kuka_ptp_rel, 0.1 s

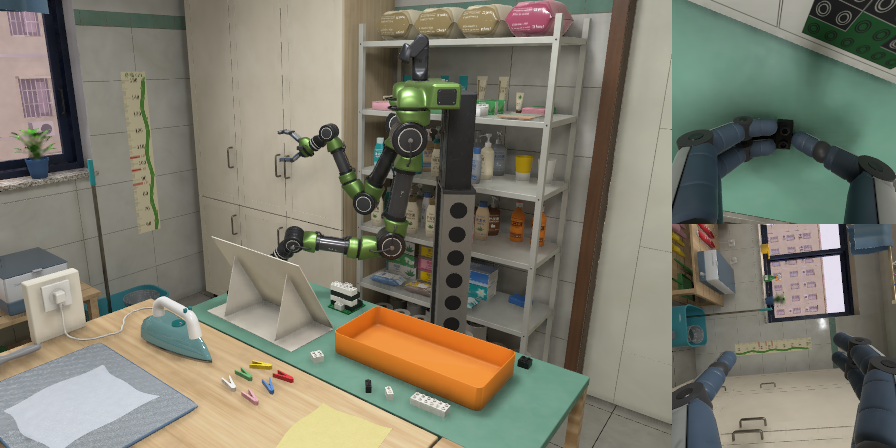R joints 14 17 139 0 -106 0, 608 -354 464, 97 -25 0, 0 0 100, 106, tips 0 -63 146, 12 61 147, -12 61 147. L joints 4 2 97 20 -63 149, 540 218 1, 0 0 -100, 91 -41 0, 15, tips 0 17 129, 12 -15 130, -12 -15 130. Torso joints 622. Base. Camera 200 2078 840, 7 -95 -29, -100 -7 0

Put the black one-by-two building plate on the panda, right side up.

R: GRIP(106.3)
L: GRIP(6.8)
L: SET_thumb({thumb_x 0.0, thumb_y -2.1, thumb_z -0.1})
L: SET_index({index_x 0.0, index_y 1.8, index_z 0.0})
L: SET_middle({middle_x 0.0, middle_y 1.8, middle_z 0.0})
